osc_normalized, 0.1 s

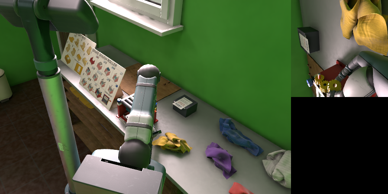R 522 59 976, 89 37 26, 38 -30 -88, 13, tips 15 27 124, 15 65 125, 6 44 64. Base. Camera -466 -170 1890, 78 21 -59, 27 -96 2

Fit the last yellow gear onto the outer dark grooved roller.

[-0.052, 0.031, -0.017, 0.003, 0.000, 0.023, 1.00, 0.000, 0.000, 0.000, 0.000, 0.000, 0.000, 0.000, 0.000, 0.000, 0.000, 0.000, 0.000]
